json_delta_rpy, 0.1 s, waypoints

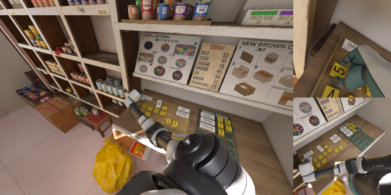R 572 -477 36, 17 3 -99, 31 -95 2, 16, tips 15 25 125, 15 70 125, 6 43 68, -9 40 60, -21 40 54. Base. Head -45 40. Camera 53 -65 660, 54 -54 -65, -71 -71 0

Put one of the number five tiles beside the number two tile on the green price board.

{"arm": {"position": {"x": -7.1, "y": -7.1, "z": 20.0}, "rotation": {"roll": -0.2, "pitch": -0.1, "yaw": 0.9}, "grip": 0.02, "thumb": {"thumb_x": 0.8, "thumb_y": 10.1, "thumb_z": -2.7}, "index": {"index_x": 1.7, "index_y": -10.0, "index_z": -2.7}, "middle": {"middle_x": 0.0, "middle_y": 0.0, "middle_z": -2.6}, "ring": {"ring_x": -1.0, "ring_y": 0.0, "ring_z": -2.6}, "little": {"little_x": 0.0, "little_y": -0.1, "little_z": -1.8}}, "base": {"forward": 0.0, "left": -0.1, "turn_left": 0.0}, "head": {"pan": 0.5, "tilt": 0.1}}
